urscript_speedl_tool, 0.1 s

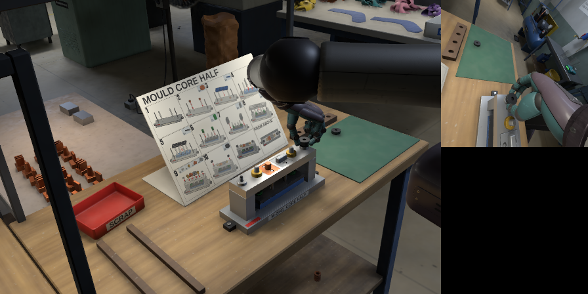R 184 574 1001, 0 100 0, 97 0 23, 18, tips 16 29 124, 24 65 125, 6 61 124, -10 43 56, -22 42 51. Base. Camera 702, -3 50 86, 100 6 0

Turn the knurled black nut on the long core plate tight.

speedl(in_tool([0.000, 0.000, 0.000, 0.01, 0.02, 1.96]), a=5)
rq_move(247)
set_thumb([0.000, 0.000, 0.000])
set_index([0.000, 0.000, 0.000])
set_middle([0.000, 0.000, 0.000])
set_ring([0.000, 0.000, 0.000])
set_little([0.000, 0.000, 0.000])
set_base([0.000, 0.000, 0.00])
